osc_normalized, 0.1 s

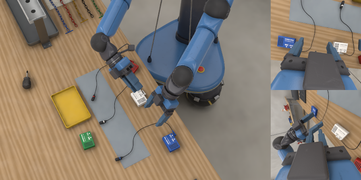R 736 22 127, 29 81 -51, 0 -53 -85, 20. L 785 117 63, 39 -30 -87, -61 -79 0, 82. Camera 1475 365 1498, -46 -22 -86, -41 91 -1

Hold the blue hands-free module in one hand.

[0.021, 0.005, 0.005, -0.001, 0.004, 0.025, 0.58, 0.000, 0.000, 0.000, 0.000, 0.000, 0.000, -0.74]
